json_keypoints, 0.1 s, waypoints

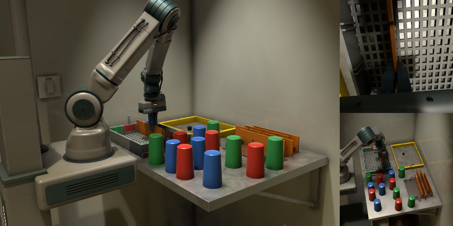R 409 173 55, 0 0 -100, -100 -1 0, 3. Base. Camera -288 -1002 413, 54 81 -21, 83 -56 -3
{"arm": {"points": [408.6, 172.9, 174.7, 420.3, 173.1, 54.7, 397.0, 172.9, 54.7]}, "base": [0.0, 0.0, 0.000]}

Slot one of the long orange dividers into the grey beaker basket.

{"arm": {"points": [409.6, 172.8, 175.2, 426.3, 173.3, 55.1, 391.0, 173.1, 55.4]}}
